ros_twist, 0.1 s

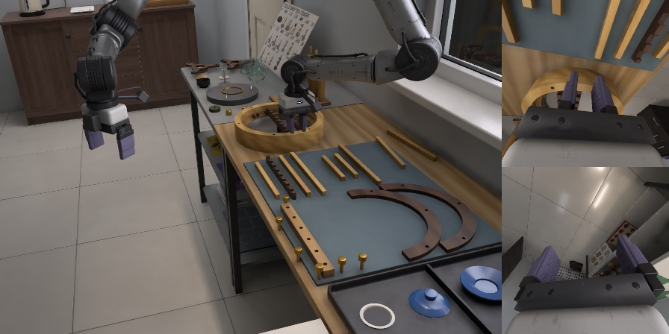R 558 -85 198, 0 0 -100, 0 100 0, 94. L 42 110 94, 0 0 -100, 77 -64 0, 26. Base. Camera 1213 772 669, -72 -51 -46, -56 83 -4

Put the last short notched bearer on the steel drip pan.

right_twist: {linear: {x: 0.000, y: 0.000, z: 0.000}, angular: {x: 0.00, y: 0.00, z: 0.00}}
right_gripper: {position: 0.094}
left_twist: {linear: {x: 0.215, y: 0.100, z: -0.002}, angular: {x: 0.00, y: 0.00, z: 0.00}}
left_gripper: {position: 0.032}
cmd_vel: {linear: {x: 0.000, y: 0.000}, angular: {z: 0.00}}
